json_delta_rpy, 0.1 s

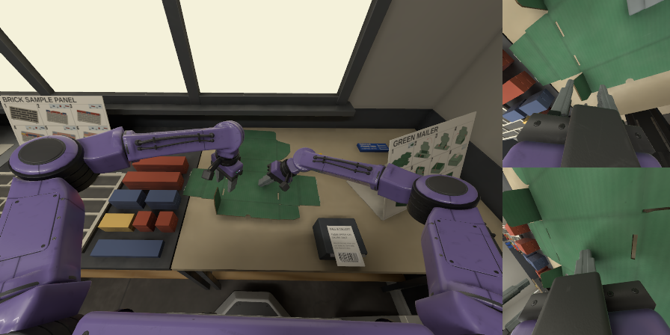R 562 -29 816, 5 67 -74, -5 -74 -68, 0. L 488 102 913, -2 14 -99, -65 -76 -10, 47. Base. Head 2 50. Camera 125 2 1426, 65 2 -76, 3 -100 0

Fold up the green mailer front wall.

{"left": {"position": {"x": -5.2, "y": -3.9, "z": -1.5}, "rotation": {"roll": -0.1, "pitch": -1.9, "yaw": -3.6}, "grip": 0.59}}
